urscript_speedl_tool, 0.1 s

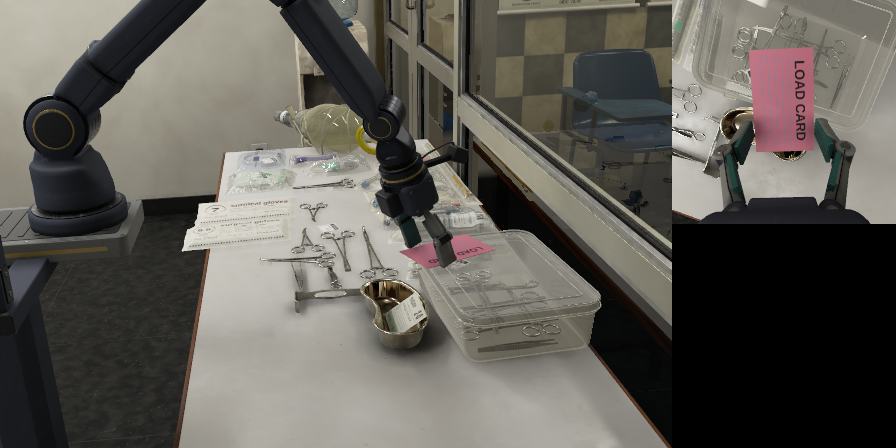R 121 466 1096, 29 94 17, 49 1 -87, 76. Camera 601, -2 36 93, 100 4 0

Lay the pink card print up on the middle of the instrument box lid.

speedl(in_tool([0.192, -0.007, 0.124, -0.35, 0.02, 0.90]), a=5)
rq_move(56)
